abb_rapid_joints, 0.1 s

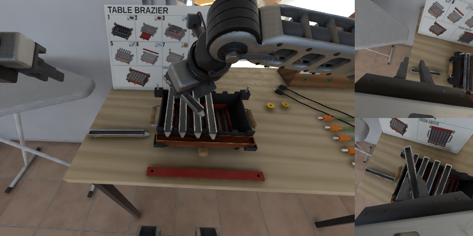R joints 89 29 -80 121 -114 83 61, 425 -4 160, 46 28 -84, 52 -85 0, 20. L joints 115 82 -95 133 -101 80 51, 414 300 209, 57 -1 -82, -3 -100 0, 28. Torso joints 357. Base. Head 1 49. Camera 118 2 407, 66 1 -75, 2 -100 0
T_ROB_R: MoveAbsJ [89.1,28.5,-79.7,120.5,-113.8,82.8,60.6], vmax, fine, tool0;
T_ROB_R: g_MoveTo 19.6;
T_ROB_L: MoveAbsJ [114.7,81.6,-94.7,132.6,-100.9,79.5,50.6], vmax, fine, tool0;
T_ROB_L: g_MoveTo 27.6;
Set_torso [356.7];
Set_base [0.0,0.0,0.0];
Set_head [1.2,48.9];

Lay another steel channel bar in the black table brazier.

T_ROB_R: MoveAbsJ [88.9,32.8,-79.5,124.5,-115.1,87.0,68.7], vmax, fine, tool0;
T_ROB_R: g_MoveTo 0.0;
Set_head [1.2,48.8];
